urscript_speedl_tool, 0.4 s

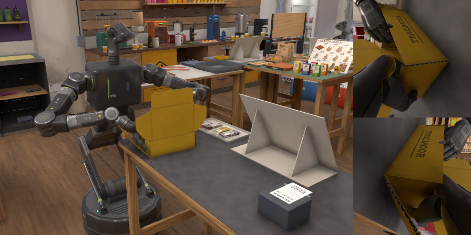R -146 613 1378, 38 64 -66, 88 -4 47, 0, tips 9 37 124, 17 49 125, 4 50 124, -12 54 120, -30 50 109. L 43 600 1491, 36 77 -53, 87 -8 48, 5, tips 11 -36 121, 20 -54 121, 4 -58 121, -12 -62 121, -27 -64 110. Base. Camera 643, -1 32 95, 100 2 0

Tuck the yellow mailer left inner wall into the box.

speedl(in_tool([0.000, 0.000, 0.000, 0.00, 0.00, 0.00]), a=5) # right
rq_move(255) # right
set_thumb([0.000, 0.000, 0.000]) # right
set_index([0.000, 0.000, 0.000]) # right
set_middle([0.000, 0.000, 0.000]) # right
set_ring([0.000, 0.000, 0.000]) # right
set_little([0.000, 0.000, 0.000]) # right
speedl(in_tool([0.002, -0.001, 0.004, 0.02, -0.05, -0.01]), a=5) # left
rq_move(255) # left
set_thumb([-0.001, -0.002, -0.001]) # left
set_index([0.000, 0.000, 0.000]) # left
set_middle([0.000, 0.000, 0.000]) # left
set_ring([0.000, 0.000, 0.000]) # left
set_little([0.000, 0.000, 0.000]) # left
set_base([0.000, 0.000, 0.000])
